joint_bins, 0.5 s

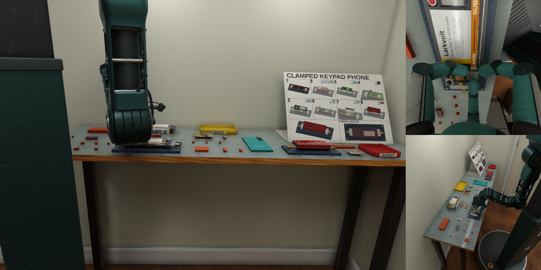R joints -73 -10 129 -30 -92 -137, 210 237 29, 0 0 -100, -93 -36 0, 20, tips 0 -19 136, 16 9 136, -15 9 136. Torso joints 632. Base. Camera -163 -530 296, 64 72 -28, 75 -66 3

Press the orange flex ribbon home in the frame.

165 121 135 146 143 99 8 128 134 128 123 126 128 133 125 128 128 128 128 128
